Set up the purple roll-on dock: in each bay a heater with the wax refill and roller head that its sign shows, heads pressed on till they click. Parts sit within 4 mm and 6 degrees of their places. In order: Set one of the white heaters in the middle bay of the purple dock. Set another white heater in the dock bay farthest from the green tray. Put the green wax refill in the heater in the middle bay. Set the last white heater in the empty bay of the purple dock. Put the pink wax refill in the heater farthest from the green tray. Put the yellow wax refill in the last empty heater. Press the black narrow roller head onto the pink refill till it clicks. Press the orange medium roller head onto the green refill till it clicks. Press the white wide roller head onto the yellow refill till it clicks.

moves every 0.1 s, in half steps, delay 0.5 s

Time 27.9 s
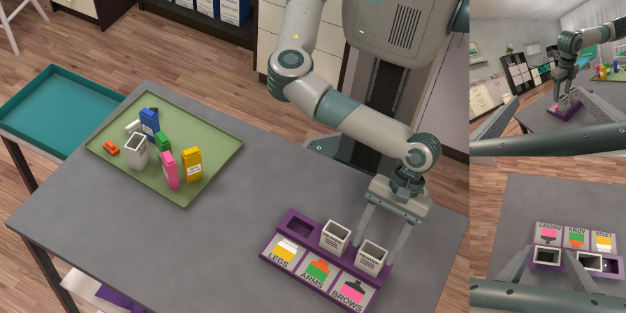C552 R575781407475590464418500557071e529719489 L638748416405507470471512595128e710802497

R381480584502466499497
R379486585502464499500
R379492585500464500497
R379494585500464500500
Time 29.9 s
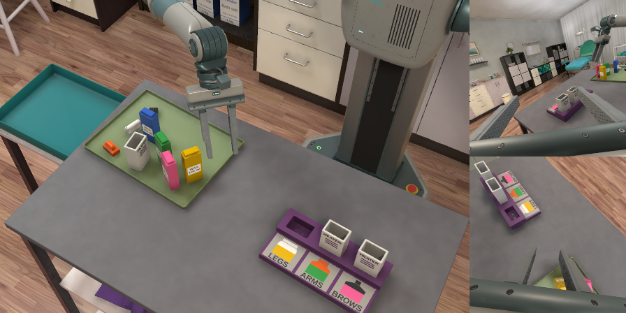C552 R488763465511589456403500476050e450717573 L638748417405507471471512595128e710802497

R408536567500482500500
R431542551e502504537
R457536532e501502521
R477522518501498502500e501500511
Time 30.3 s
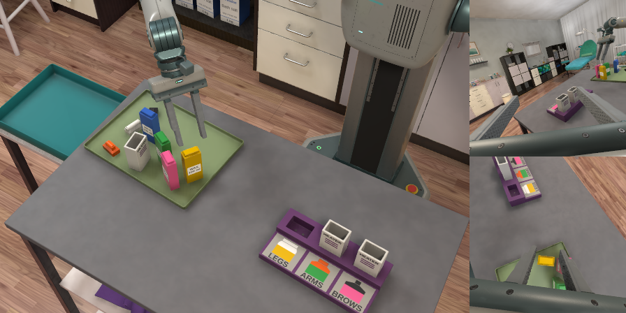C552 R469766478520589459410500457050e448720590 L638748417405507471471512595128e710802497

Re501506502
hold
hold
hold
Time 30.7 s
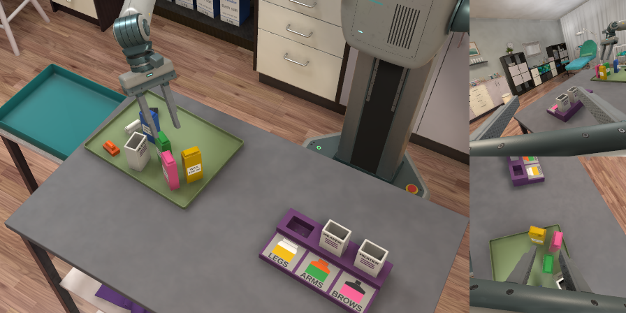C552 R452772490525589461415501447050e448721600 L637748417405507470471512595128e710802497

R503498501
R503510501
R503530501
R503548501
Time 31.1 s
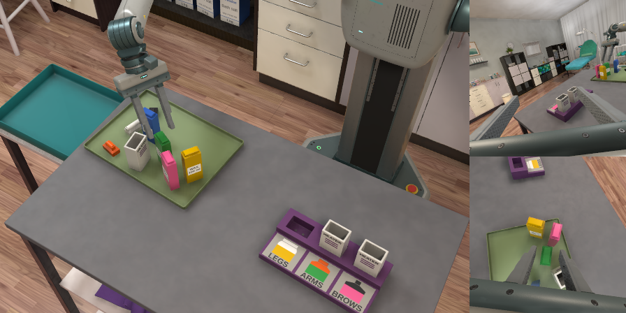C552 R450774491525589461416500446050e448722601 L638748417405507470471512595128e710802497

R503556501
R503550501
R501536502
R501518502
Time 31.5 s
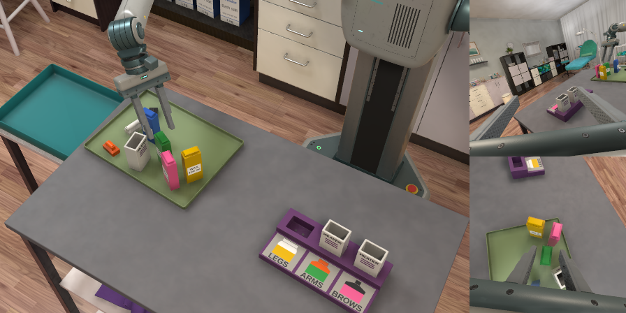C552 R450775491524589461416500446050e448722601 L638748417405507470471512595128e710802497

hold
hold
hold
R501498502500500500469
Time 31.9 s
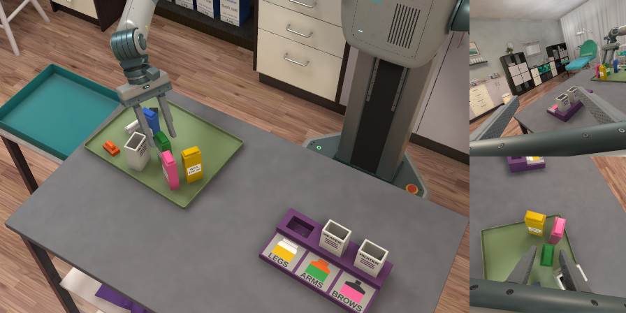C552 R451784491525589462416500446050e448725601 L638748417405507470471512595128e710802497

hold
hold
hold
hold
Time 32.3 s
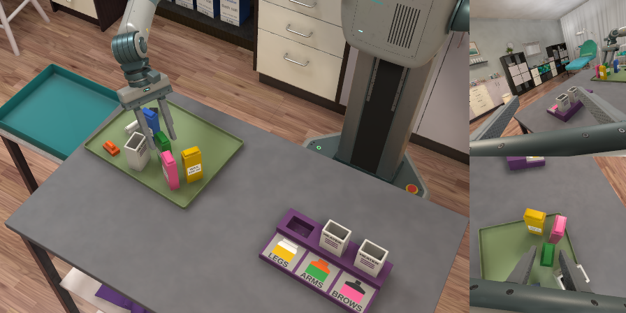C552 R451785491525589461416500446050e448726601 L638748417405507470471512595128e710802497

hold
R503476501
R503448501
R503410501
R503380501e497458493
R503360501e496448487
R509354496
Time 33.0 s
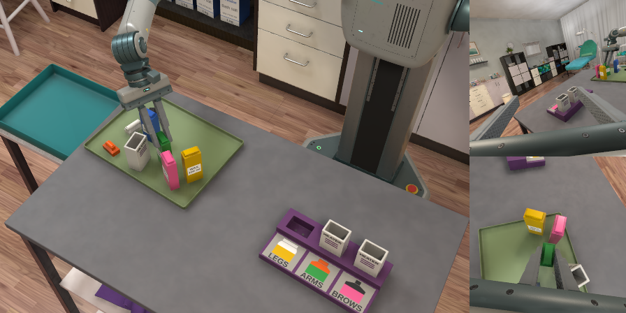C552 R450785491525589461416500446026e448726601 L638748417405507470471512595128e710802497

R532364480500498500500
R561380462498494501500
R590406443498490501500
R610430429500488500500
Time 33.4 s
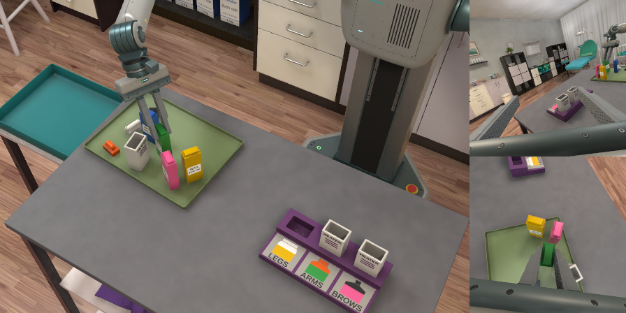C552 R451775491524589461415500447026e448723601 L637748417405507470471512595128e710802497

R620448422500486500500
R626462420500486500500
R627472419499486498500e514482396
R628480420499486498500e518482398
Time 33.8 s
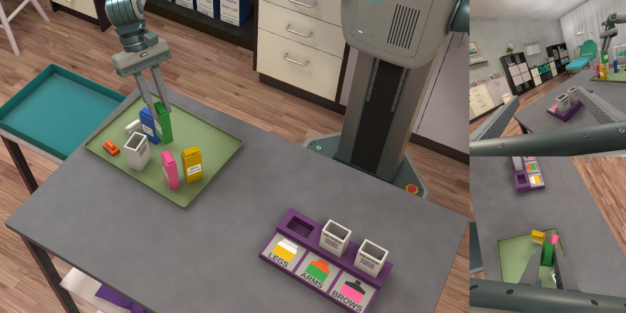C552 R454753488525589462416500446026e448715596 L637748417405507470471512595128e710802497

R630484420499486498500
R630486420498486501500
R629490418498486501500
R629494418498486501500
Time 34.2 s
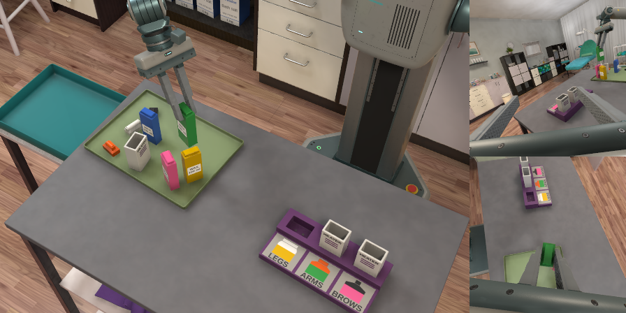C552 R472744477527589464420500440026e448711581 L638748417405507470471512595128e710802497

R627496419499486498500
R627498419499486498500
R628500420499486498500
R630502420498486501500e566492388
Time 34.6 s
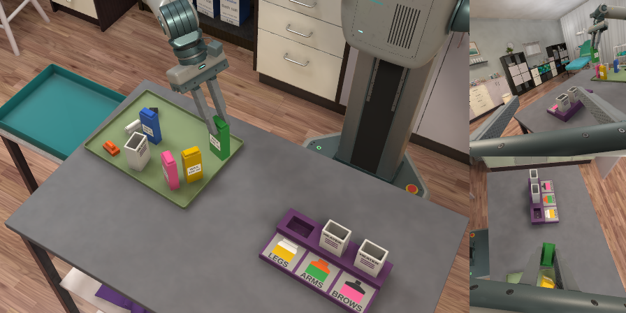C552 R492741464530589466425500434026e452708565 L638748417405507470471512595128e710802497

R628506420498486501500e573490389
R627512419498486501500e580494390
R626518420500488500500
R622528421499488498500
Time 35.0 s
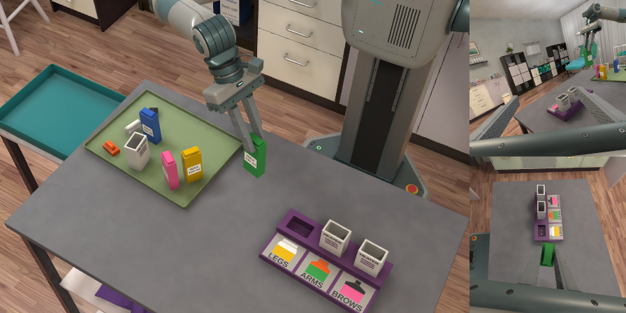C552 R515741448533589469431500428026e461707541 L638748417405507470471512595128e710802497

R615540429497490499500
R599552439497490499500
R572558456
R545556474
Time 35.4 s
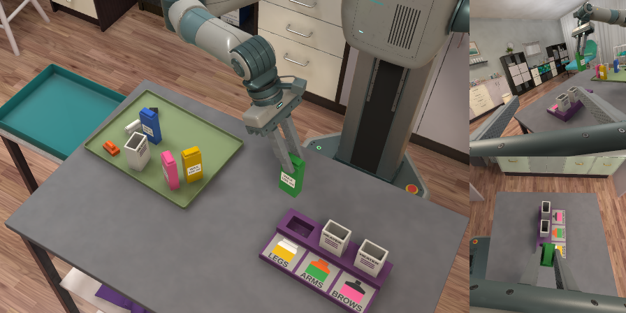C552 R533742437535589471436500423026e470705528 L638748416405507470471512595128e710802497

R521540488
hold
hold
hold
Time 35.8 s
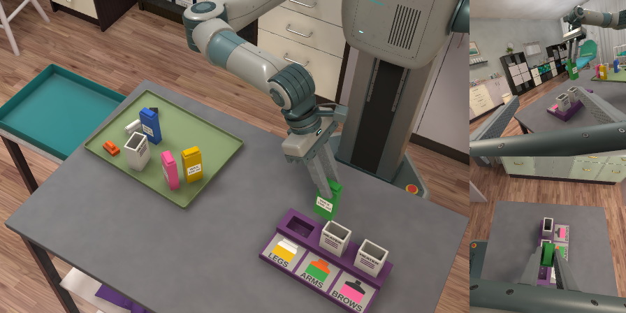C552 R552748425537589473441500419026e484707513 L638748416405507470471512595128e710802497

hold
hold
hold
R498496505
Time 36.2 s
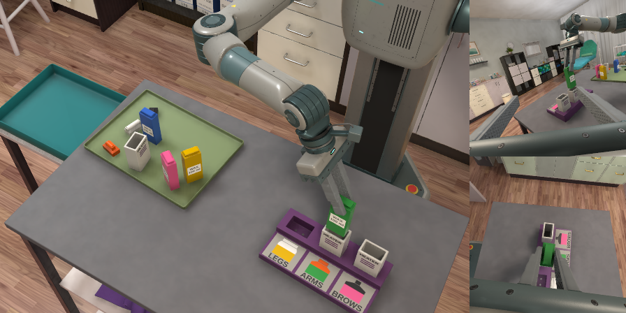C552 R558756421537589474442500418026e488712510 L638748416405507470471512595128e710802497

hold
R498496505
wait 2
R500500504
R502506504
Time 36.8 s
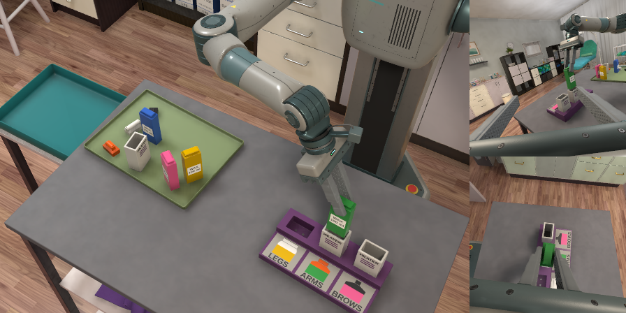C552 R558756421537589474442500418026e488712509 L638748416405507470471512595128e710802497

R502512504
R502518504
R500524504
R500528504
R499522503
hold
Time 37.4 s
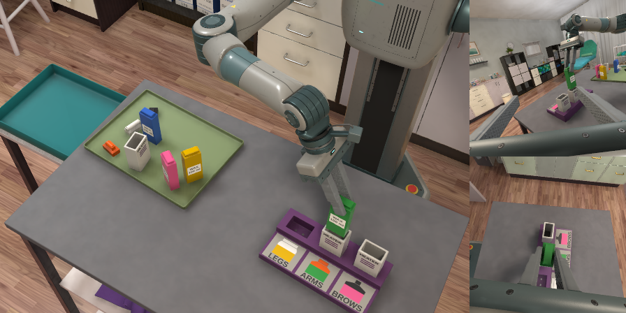C552 R558757421537589474442500418026e488712510 L638748416405507470471512595128e710802497

R499502503
hold
hold
R500520504
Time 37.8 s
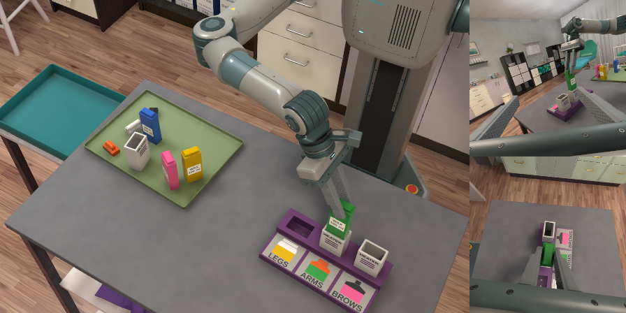C552 R558761421537589473442500418026e487715510 L638748416405507470471512595128e710802497

R500544504
R499570503
R499578503
R499570503
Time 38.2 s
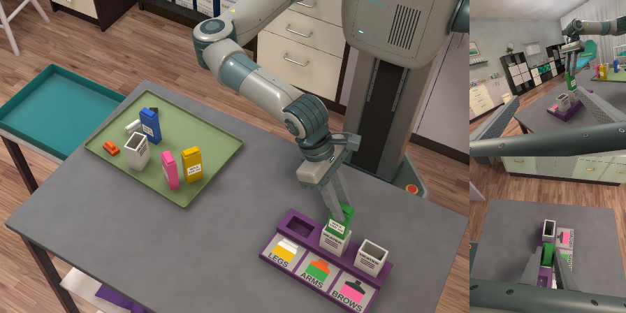C552 R558762421537589474442500418026e487716510 L638748416405507470471512595128e710802497

R500554504
R500534504
R500518504
R499508503
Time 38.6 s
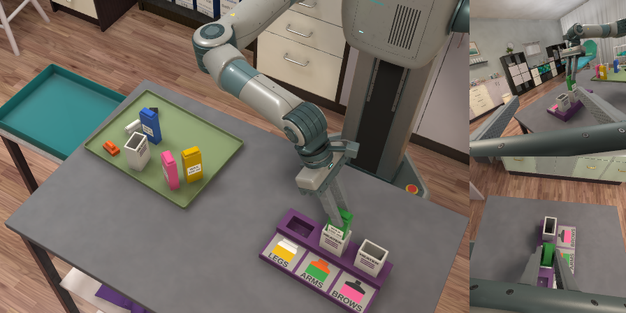C552 R558772421538589474442500418026e487721510 L638748416405507470471512595128e710802497

hold
hold
hold
R499500503500500500513
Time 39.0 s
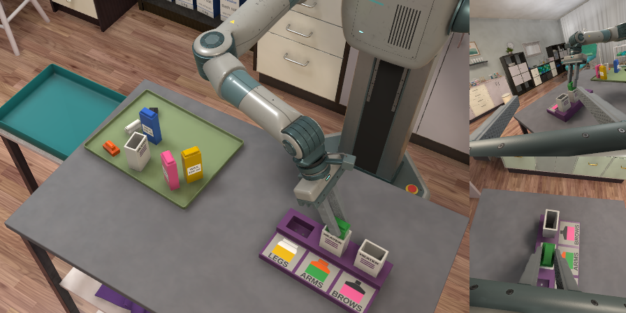C552 R558779421537589474442500418026e487725511 L638748416405507470471512595128e710802497

hold
hold
hold
R499486503
R500464504
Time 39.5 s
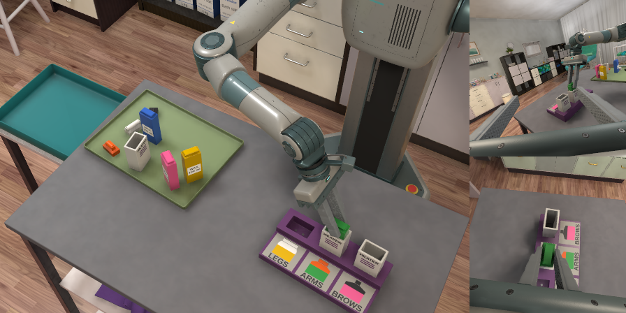C552 R558780421537589474442500418026e487726511 L638748417405507470471512595128e710802497

R491438509500502500500
R477416516500504500500
R450412531500510500500
R421424547500518500500
R396444561500528500503
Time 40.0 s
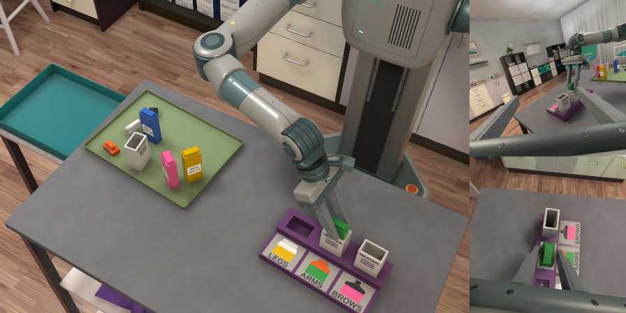C552 R558780421537589474442500418039e487726511 L638748416405507470471512595128e710802497

R382460568500536500500
R375474572500540500503e417476600
R373482572500542500500e422484602
R371488573500544500503e426488609
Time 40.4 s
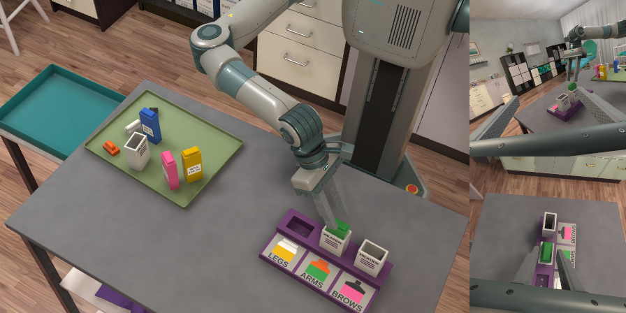C552 R555769423537589473441500419039e484720512 L638748416405507470471512595128e710802497

R371492573502544499500e434496607
R369498574502544499504e442496606
R369500574502542499500
R371502573500542500503
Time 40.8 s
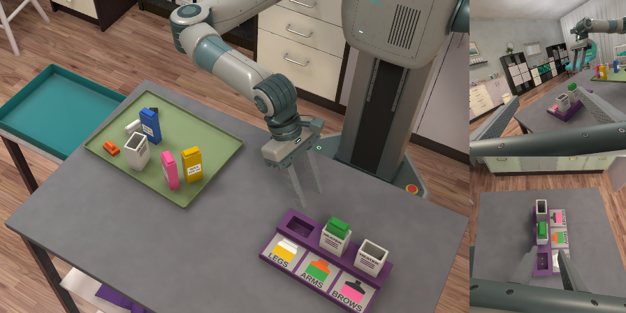C552 R535761433530589465426499433045e468714530 L638748417405507471472512595128e710803497

R372502575500544500500
R372504575500544500503
R370506576500544500500
R370508576501544502504e475500601
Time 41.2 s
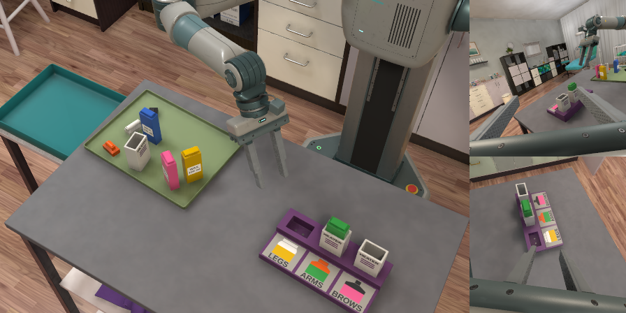C552 R517760443523589460413500451052e460713543 L638748417405507470471512595128e710802497

R370508576501544502500e480500596
R370508576501544502500e485496594
R370510576500544500500
R370512576500544500500
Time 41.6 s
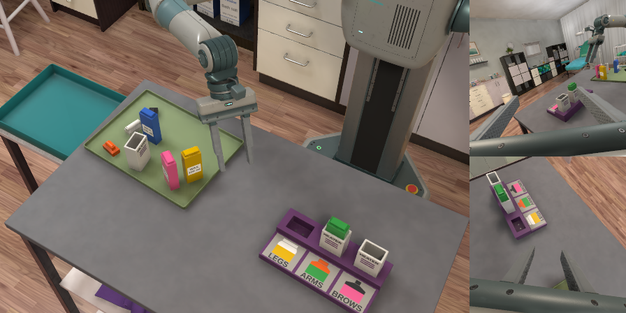C552 R497761454513589456404500473058e453714561 L638748417405507471471512595128e710802497

R370514576500544500500
R373518577500542500500
R373522577501542502500
R378526574501538502500
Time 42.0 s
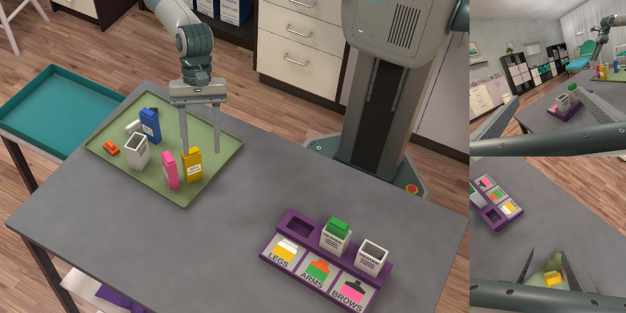C552 R473762467500589454400500500062e448714581 L638748417405507470471512595128e710802497

R387532570501530502500e503506556
R406538559500522500500
R432540544
R458534527
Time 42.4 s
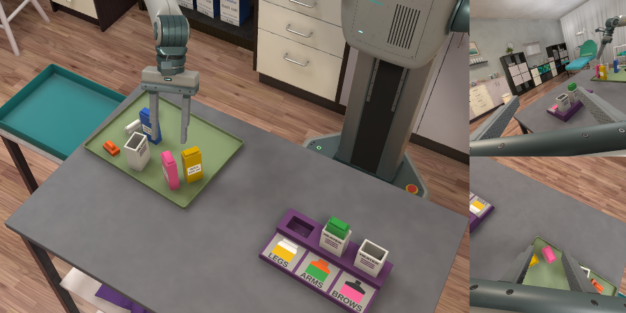C552 R452765479490589455403500523062e448716594 L638748417405507470471512595128e710802497

R478522515
hold
hold
hold
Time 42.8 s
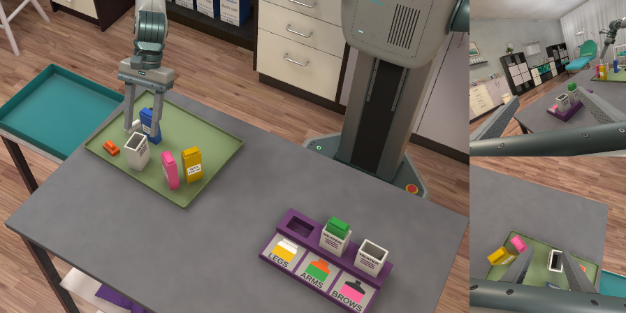C552 R436770488483589458407500538062e448717602 L638748417405507470471512595128e710802497

hold
hold
R503498501
R504498500
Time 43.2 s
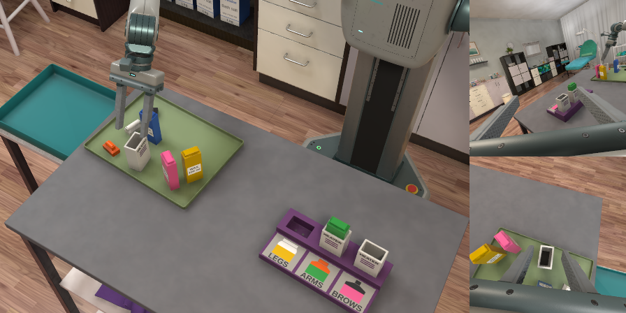C552 R431774491482589458408500540062e448718605 L638748417405507470471512595128e710802497

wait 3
R503516501
R503534501
R503558501
R501572502
